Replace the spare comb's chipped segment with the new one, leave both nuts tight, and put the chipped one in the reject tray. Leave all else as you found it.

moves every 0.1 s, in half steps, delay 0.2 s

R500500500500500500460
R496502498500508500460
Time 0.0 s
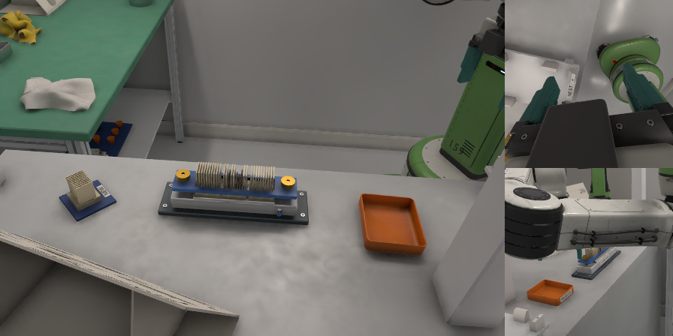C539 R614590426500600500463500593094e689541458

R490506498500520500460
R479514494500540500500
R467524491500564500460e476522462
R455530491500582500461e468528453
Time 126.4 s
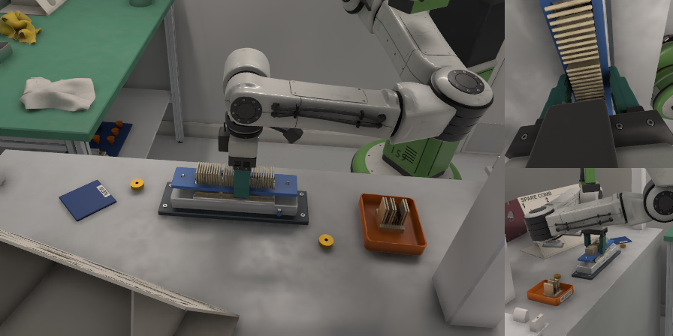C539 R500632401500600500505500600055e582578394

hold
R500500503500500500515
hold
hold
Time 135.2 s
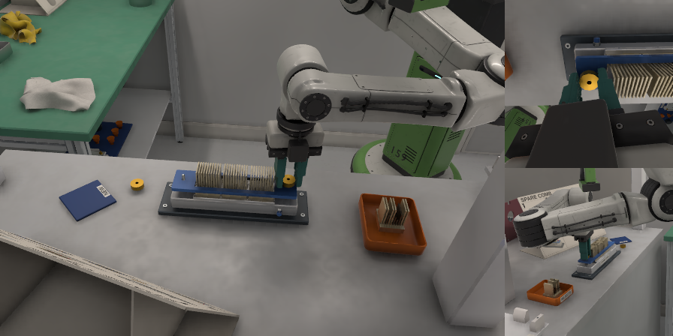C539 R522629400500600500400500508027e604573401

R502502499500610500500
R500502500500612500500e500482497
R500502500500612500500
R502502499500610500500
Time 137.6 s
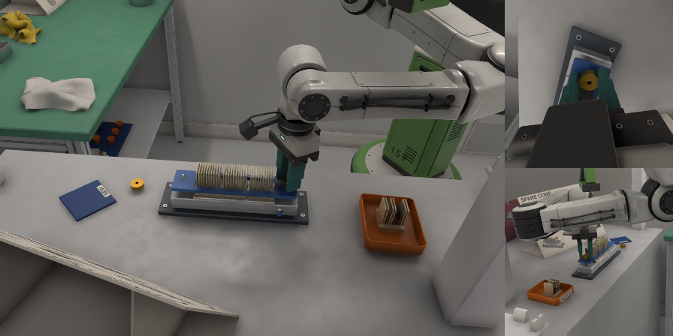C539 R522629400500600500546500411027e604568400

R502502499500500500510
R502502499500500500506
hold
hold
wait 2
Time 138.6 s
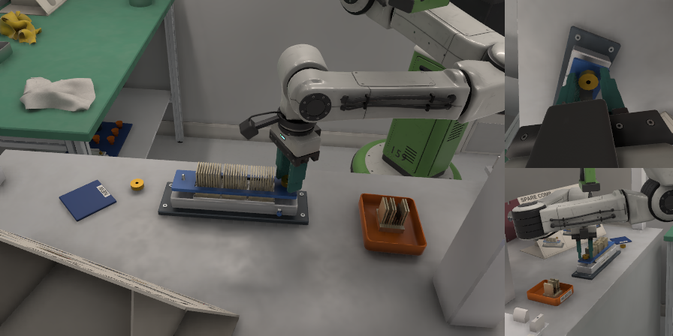C539 R522626400500600500546500411033e604568400

R500476500500474500500e497506500
R498488501500428500500e500504500
R500498500500394500500e500498500
R500498500500382500500
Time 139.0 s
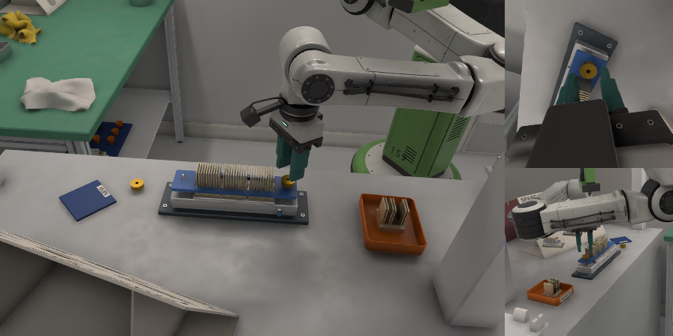C539 R522621400500600500572500431033e604568400

R500500500500378500500e500506500
R500500500500378500500
R500498500500380500500
R500498500500380500500e498510501
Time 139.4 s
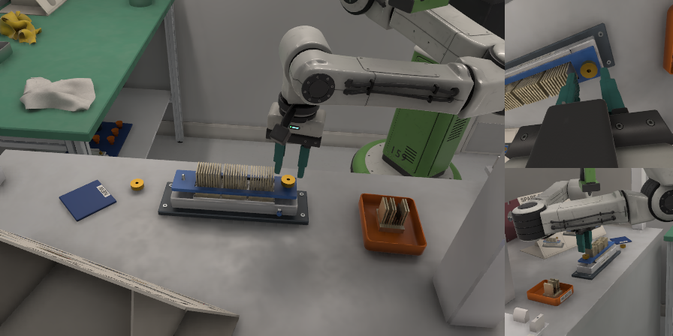C539 R522621399500600500599500511033e604569400

R501500502500378500500
R501500502500378500500e498510501
R500500500500380500500
R500498500500380500500
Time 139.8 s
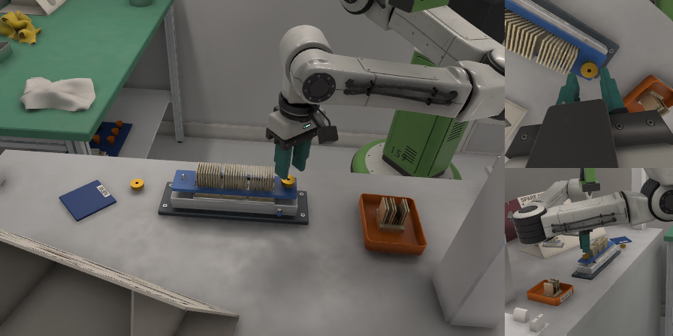C539 R522621400500600500556500583033e604572400

R500500500502380499500e497510500
R500500500502380499500e499494498
R500500500500378500500
R500498500500378500500e500502500
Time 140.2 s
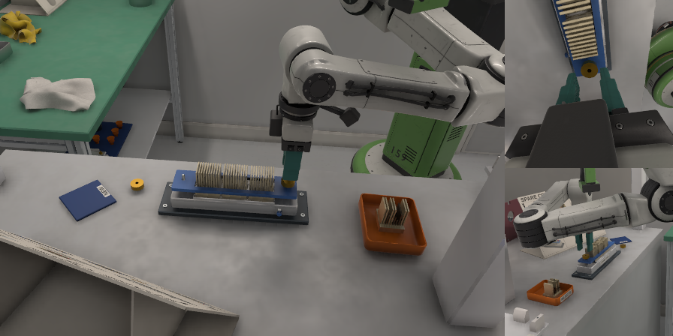C539 R522621399500600500473500596033e604573400

R500500500500380500500e503478497
R500498500500380500500e503476497
R501498502500378500500
R500500500500378500500e498514501
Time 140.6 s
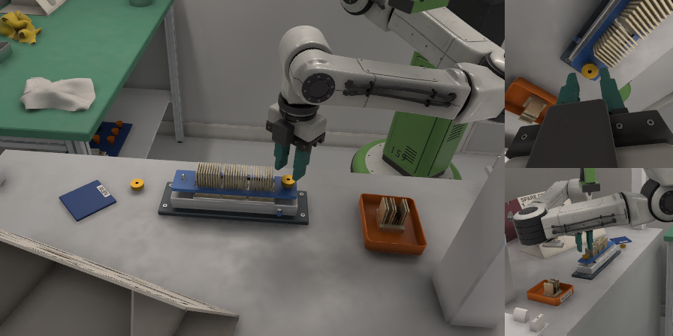C539 R522621399500600500414500551033e604571400

R498500501500380500500
R498500501500380500500e497510500
R500500500500380500500e502492499
R500498500500378500500e503478497
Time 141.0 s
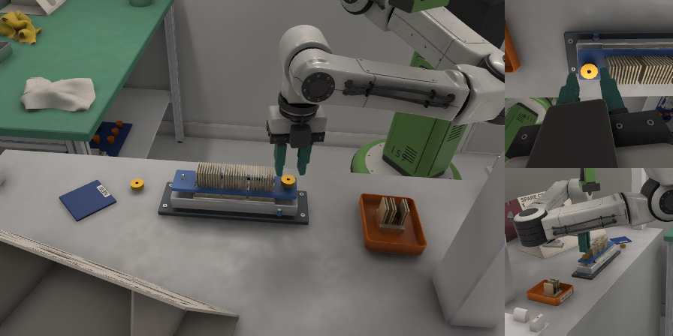C539 R522621400500600500410500456033e603574400

R501508502500404500500
R500526500500452500500
R500538500e504520505
R500536500e504518505
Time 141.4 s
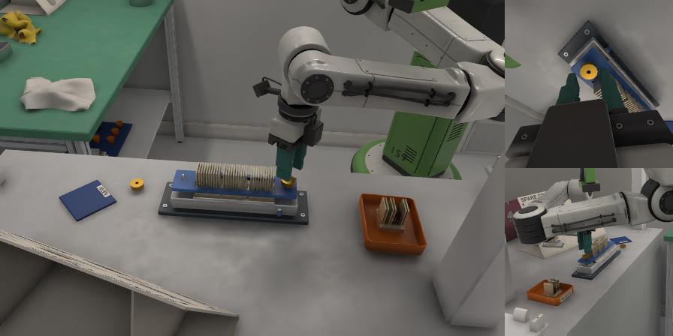C539 R522623400500600500445500416033e604573400

R501524502e503510503
hold
hold
hold
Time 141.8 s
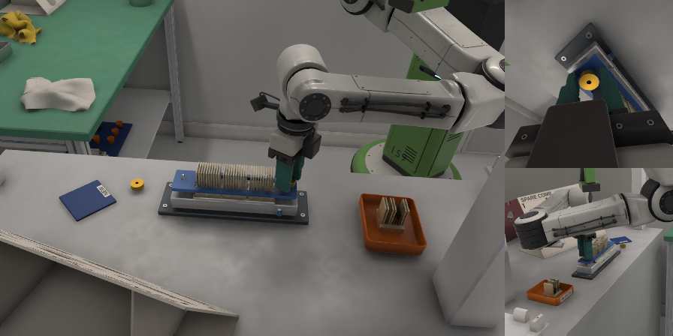C539 R522629400500600500445500416033e604575401

R500500500500500500467
hold
hold
hold
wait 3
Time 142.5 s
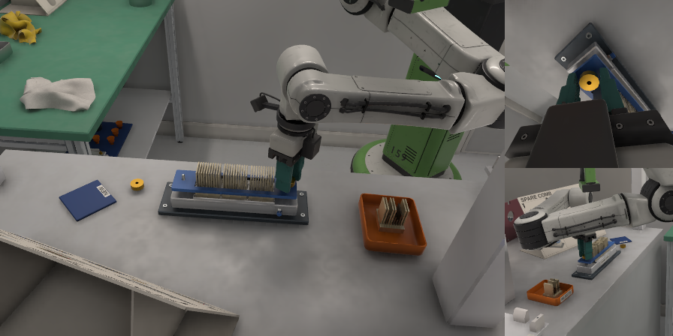C539 R522629400500600500445500416027e604575401

hold
R500498500500524500500
R500498500500566500500
R500498500500598500500e503482497
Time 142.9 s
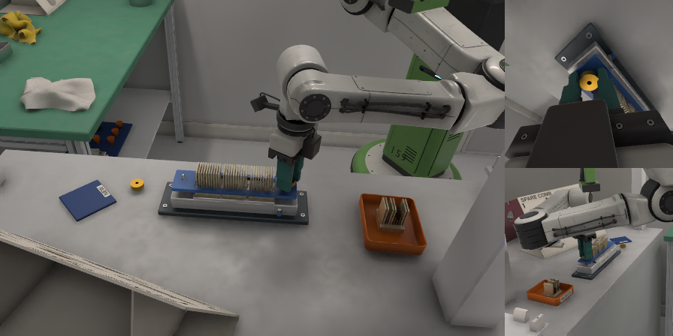C539 R522629400500600500441500420027e604575401

R500498500500610500500
R500498500500612500500e503480497
R500498500501612502500
R500498500500612500500e503480497
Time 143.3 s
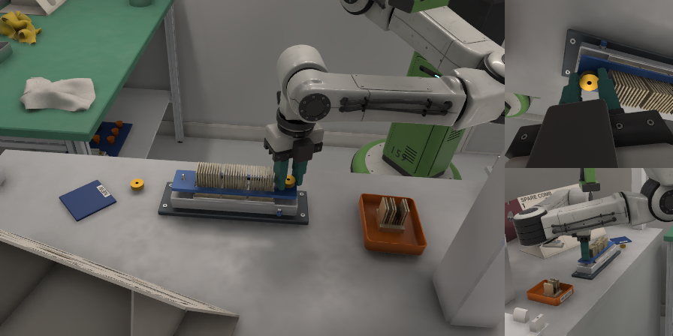C539 R522629400500600500400500492027e604572400

R500498500500610500500
R500498500500610500500
R500498500500612500500
R502498499500612500500
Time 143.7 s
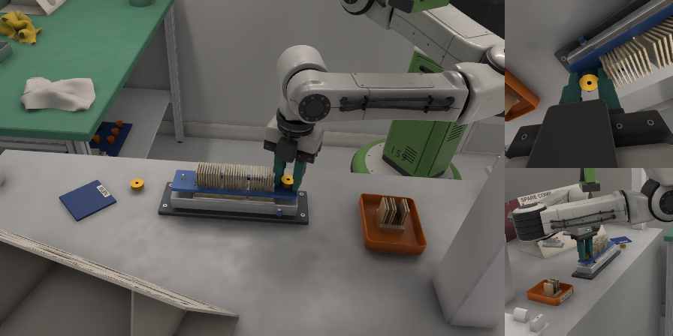C539 R522629400500600500425500566027e604569400

R502498499500612500500
R502498499500612500500
R502498499500612500500e501508502
R502498499500610500500
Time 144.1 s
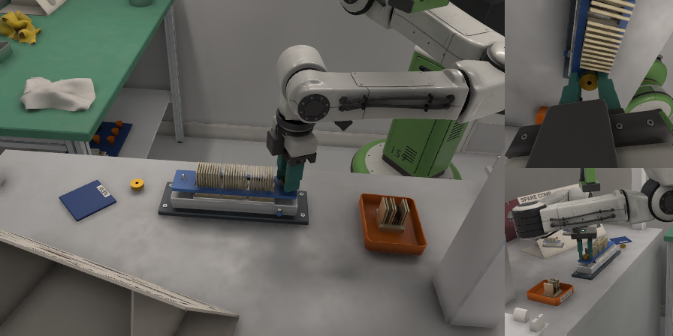C539 R522629400500600500486500599027e604568400

R502498499500610500500
R502498499500612500500
R502498499500612500500
R502498499500612500500
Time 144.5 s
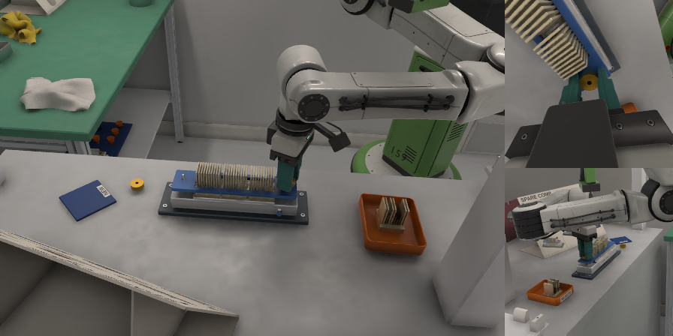C539 R522629400500600500561500579027e604568400

R502498499500612500500e501508502
R502498499500610500500
R500498497500610500500
R500498497500612500500e500500500
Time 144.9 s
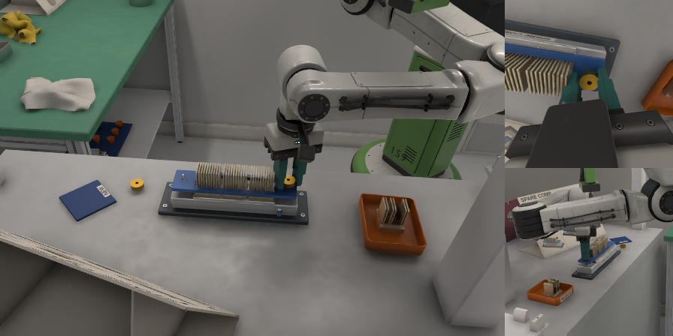C539 R522629400500600500600500501027e604569400

R500498497500612500500
R500498497498612501500
R500498497498612501500e501502502
R500498497500586500500
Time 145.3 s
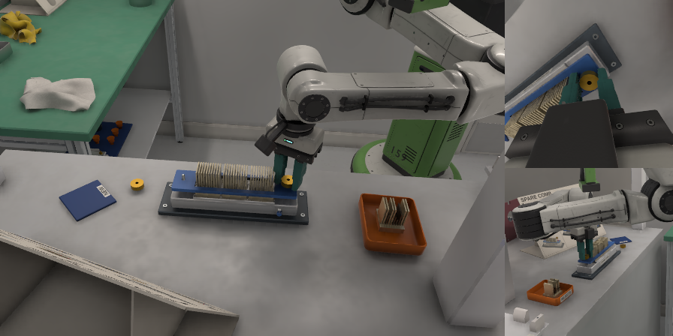C539 R522629400500600500577500436027e604568400

R500498497500544500500
hold
hold
hold
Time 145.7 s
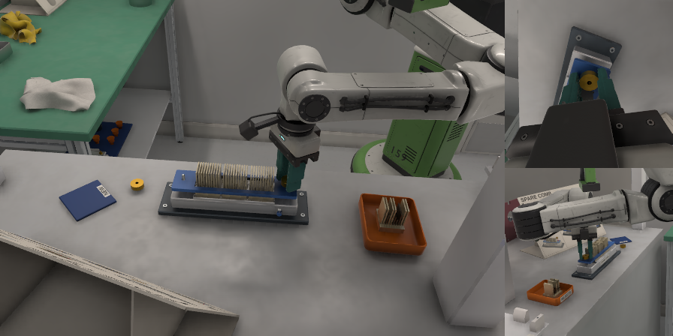C539 R522629400500600500545500411027e604568400

R499498498498498501510
R499498498498498501506
hold
R500498497500500500500
hold
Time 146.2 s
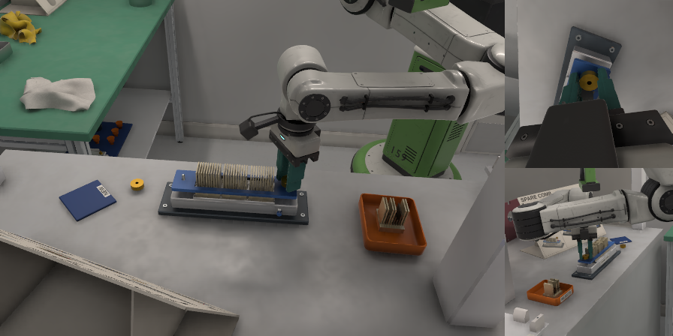C539 R522629400500600500545500411032e604569400

R500498500
R498488501
R498472501e499494498
R500462500e500502500
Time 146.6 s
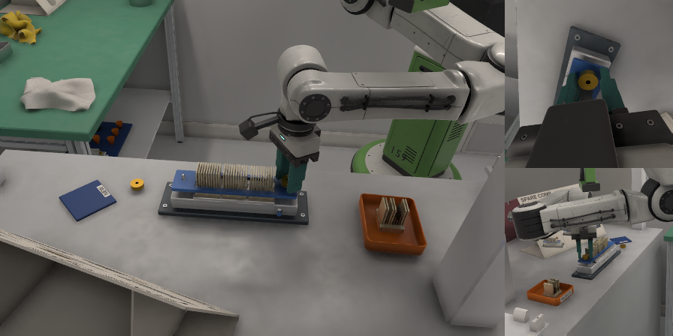C539 R522627399500600500545500411033e604568400

R501464502e500504500
R501474502500474500500e500498500
R500488500500426500500e499492498
R500498500500392500500
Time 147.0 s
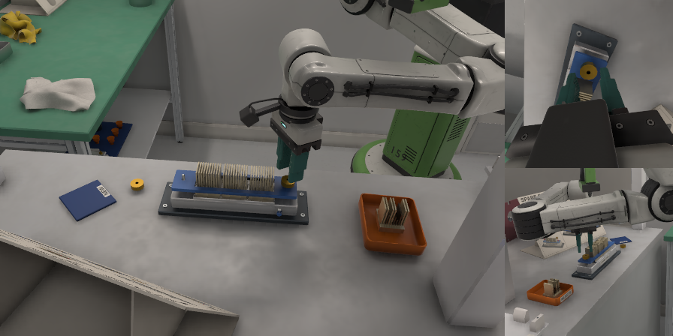C539 R522621400500600500551500414033e604568400

R500500500500382500500
R500498500500380500500
R500500500500378500500e498510501
R500500500500378500500
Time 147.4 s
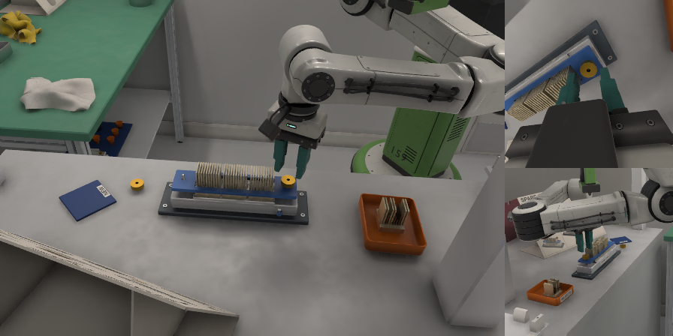C539 R522621399500600500598500478033e604569400

R500500500500380500500e498510501
R500500500500380500500
R500498500500378500500e498514501
R498500501500378500500
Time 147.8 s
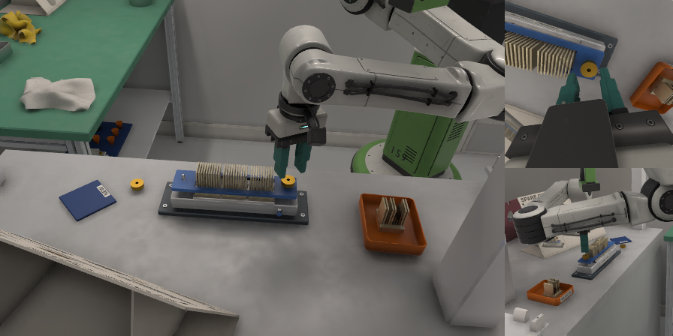C539 R522621399500600500572500569033e604572400

R501500502500380500500e500502500
R501500502500380500500e502490499
R500498500500380500500
R500500500500380500500e497502500
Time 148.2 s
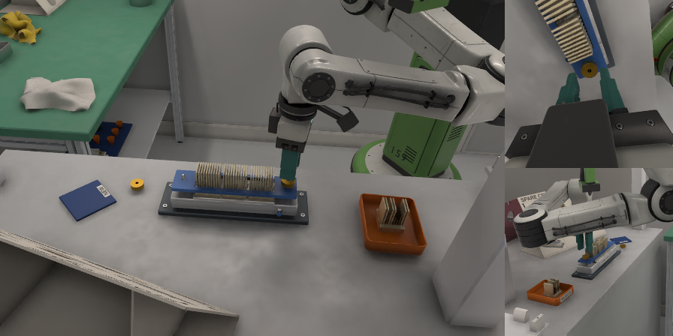C539 R522621400500600500505500600033e604573400

R500500500500378500500e500480497
R500500500500378500500e503478497
R500498500501380502500
R500498500501380502500
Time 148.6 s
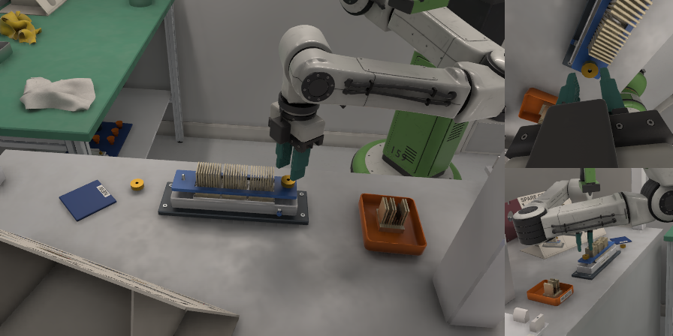C539 R522621400500600500419500559033e604571400

R500500500500378500500e498514501
R498500501500378500500
R501500502500380500500e502484499
R501500502500380500500e503476497
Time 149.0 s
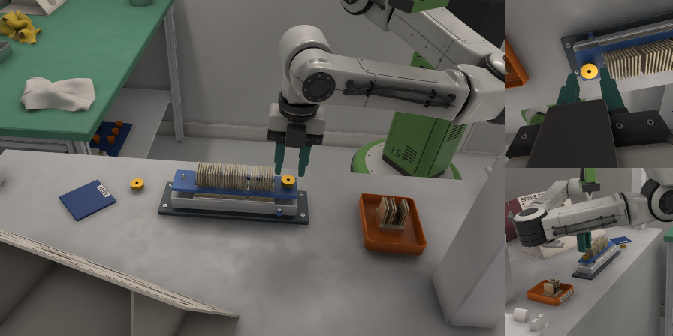C539 R522621399500600500401500487033e604574400

R502498499500380500500
R500508500501404502500e503512503
R500526500501450502500
R498538501
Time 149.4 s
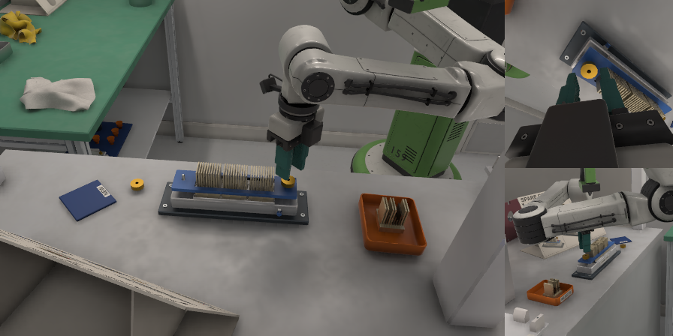C539 R522621399500600500441500419033e604572400

R498536501
R500524500
hold
hold
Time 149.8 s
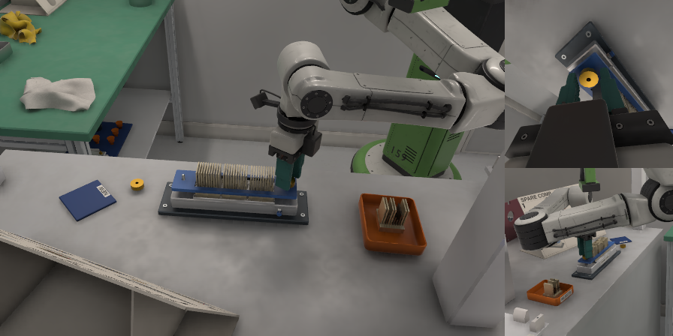C539 R522628400500600500446500416033e604576401

hold
R501500502500500500467
hold
hold
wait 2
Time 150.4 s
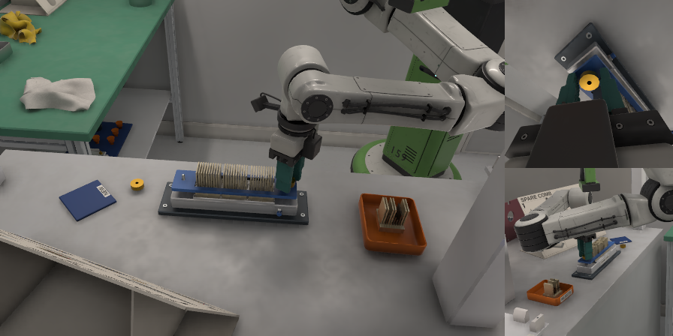C539 R522629400500600500446500416027e604577401

hold
hold
hold
R500498500500524500500
R500498500500568500500e499480496
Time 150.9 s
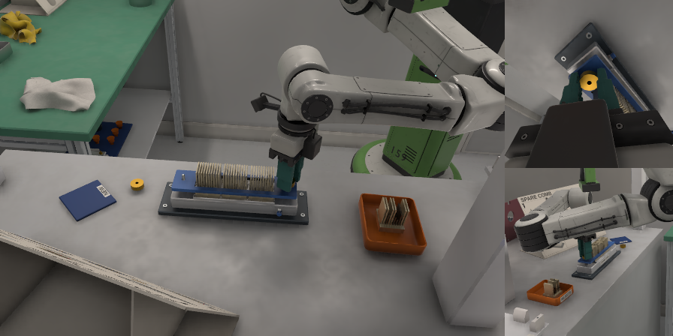C539 R522629400500600500446500416025e604577401

R500498500500600500500
R500498500499610498500
R500498500500610500500e500482497
R500498500500612500500
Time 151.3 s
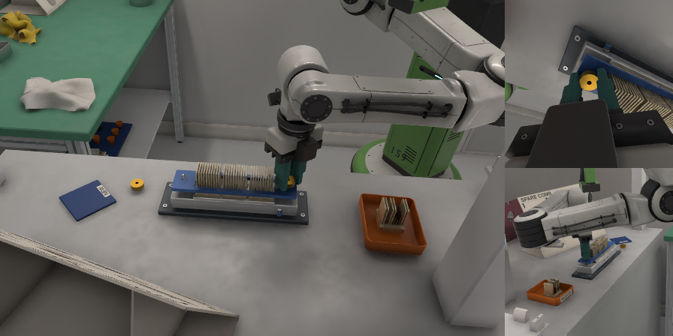C539 R522629400500600500407500462025e604573401

R500498500498612501500e500478497
R501498502498612501500
R501498502498612501500
R501498502500612500500
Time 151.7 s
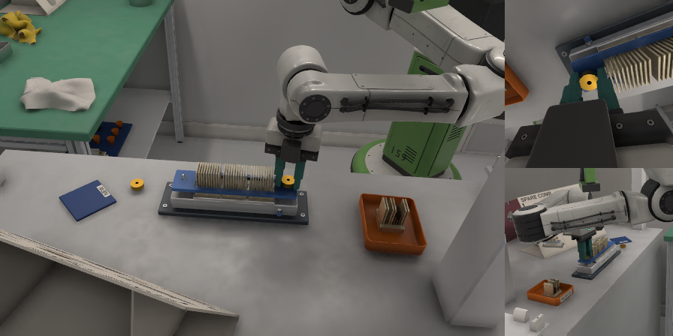C539 R522629400500600500409500540025e604570400

R501498502500612500500
R501498502500610500500
R503498500500610500500
R503498500500612500500e501504502
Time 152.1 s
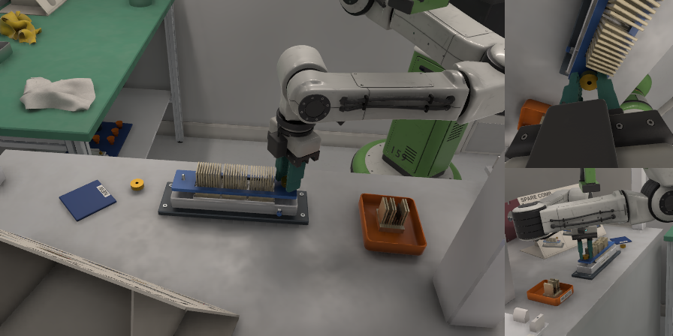C539 R522629400500600500466500594025e604568400

R503498500500612500500
R502498499500612500500
R502498499500612500500e500500500
R502498499498612501500
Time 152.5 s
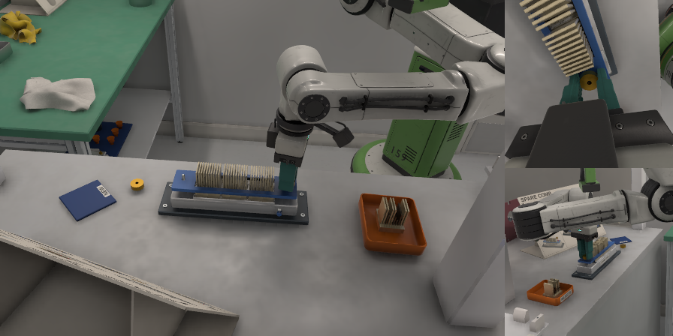C539 R522629400500600500544500590025e604568400

R502498499498610501500
R502498499498610501500e503506503
R502498499498612501500
R502496499498612501500
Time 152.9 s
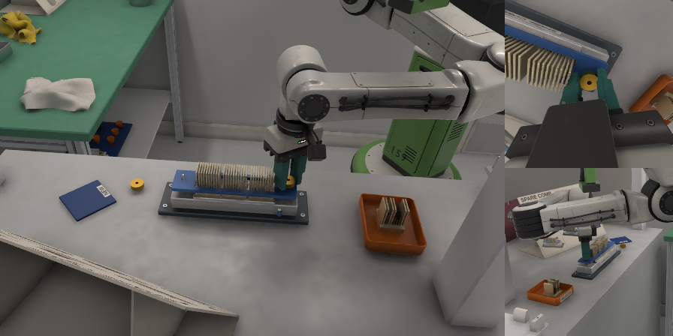C539 R522629400500600500598500521025e604569400

R500496497498612501500e504502502
R500496497500612500500
R500496497500612500500
R500496497498610501500
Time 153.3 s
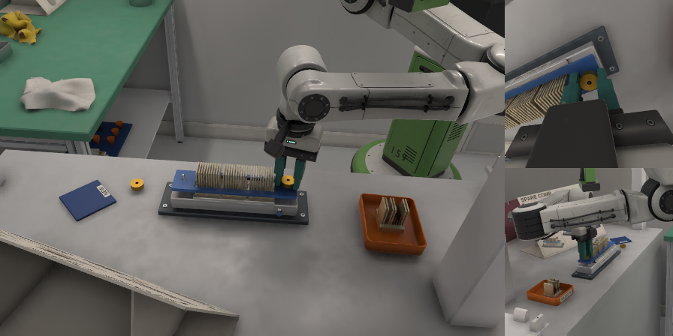C539 R522629400500600500588500452025e604569400

R500496497500586500500e500504500
R499496498500544500500
hold
hold
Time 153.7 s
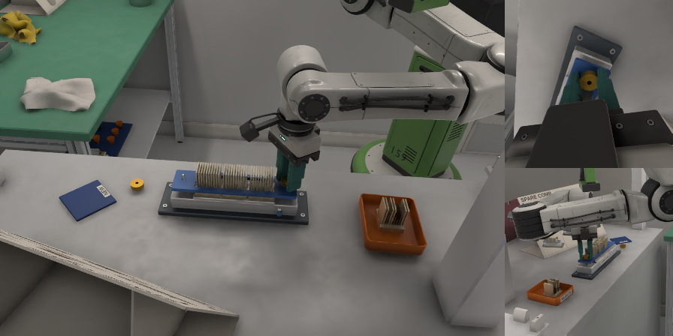C539 R522629400500600500546500411025e604569400

R499496498500500500510
R499496498500500500508
hold
hold
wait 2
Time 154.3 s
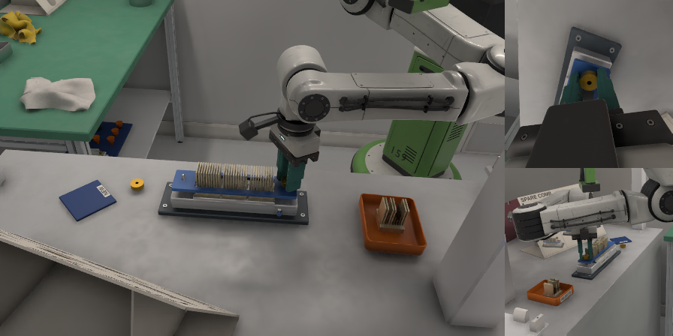C539 R522629400500600500545500411033e604569400

R500498500
R500482500
R500464500e503500500
R501460502
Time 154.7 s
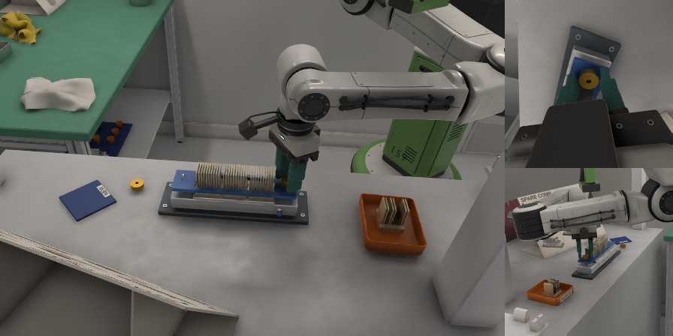C539 R522627399500600500546500411033e604568400

R501470502500492500500
R500482500500452500500
R500494500500408500500
R500498500500384500500e500506500
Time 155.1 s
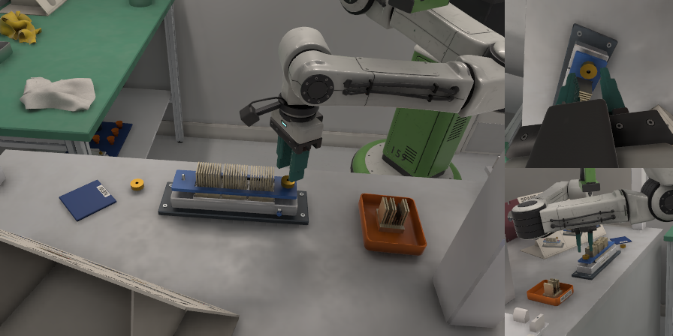C539 R522621400500600500557500418033e604568400

R500498500500380500500
R500500500500378500500
R500500500500378500500
R500500500500380500500e498510501
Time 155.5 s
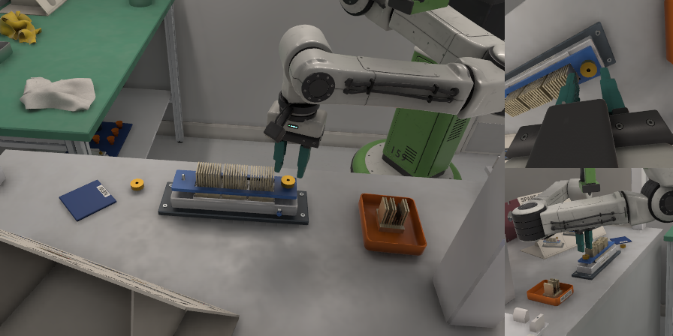C539 R522621400500600500600500500033e604570400

R500500500500380500500
R500500500500378500500
R498500501500378500500e498512501
R501498502500380500500e500494500
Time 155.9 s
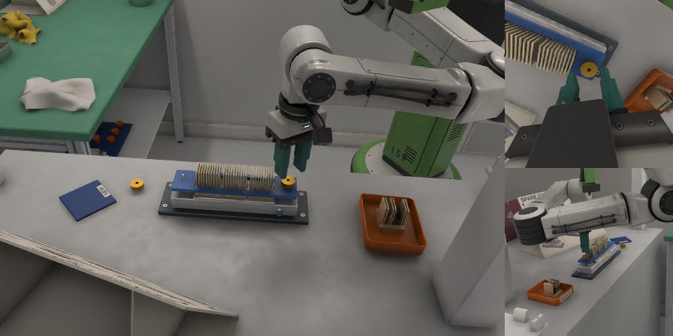C539 R522621399499600500572500569033e604573400

R501498502500380500500
R500500500500380500500e497504500
R498500501502380499500e497490497
R500500500502378499500e502474496
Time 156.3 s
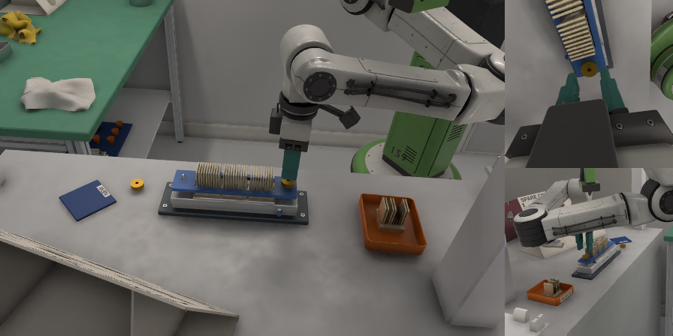C539 R522621400499600500494500600033e604574400

R500500500500378500500
R500500500500380500500e501508502
R500498500500380500500
R500498500500378500500e498512501
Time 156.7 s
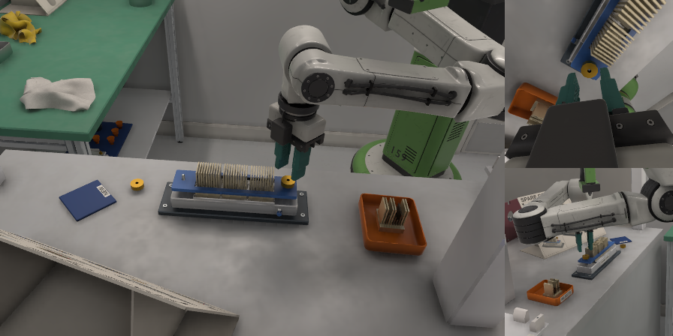C539 R522621400500600500414500551033e604572400

R500500500500378500500e500504500
R501500502500380500500e503478497
R501500502500380500500
R500498500500380500500e503500500
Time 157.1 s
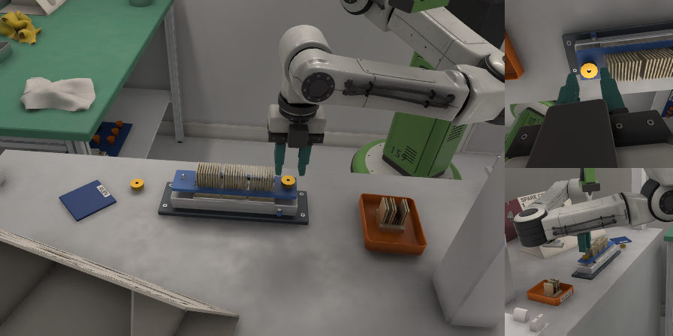C539 R522621400500600500403500476033e604572400

R500502500500386500500
R500518500500428500500
R498534501500472500500e504522505
R500536500e504518505
